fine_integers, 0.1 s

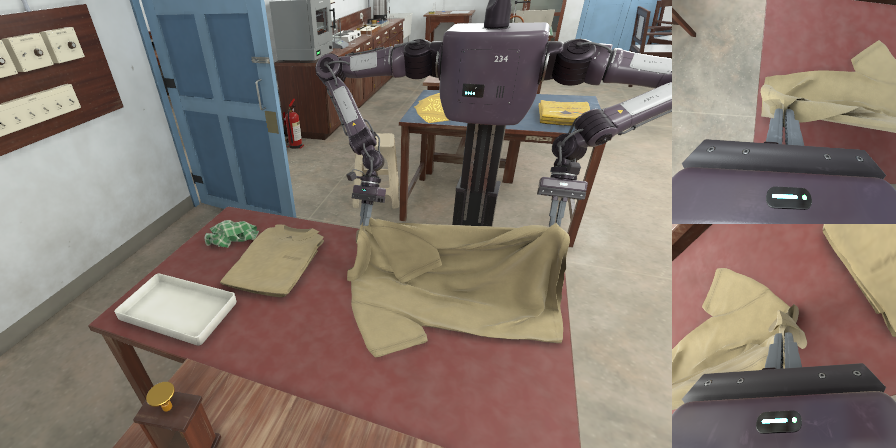R 395 -305 188, 53 2 -85, -32 -92 -22, 3. L 375 251 287, 52 1 -85, 3 -100 0, 4. Base. Camera 1441 124 932, -74 -38 -55, -41 91 -7
39526,-30476,18771,-28466,5743,-8036,289,37472,25120,28702,-30190,-518,-8512,375,0,0,0

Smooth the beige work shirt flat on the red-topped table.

37501,-30624,16659,-28932,5655,-7247,3,35453,25145,26611,-30367,-507,-7620,0,5,-9,3
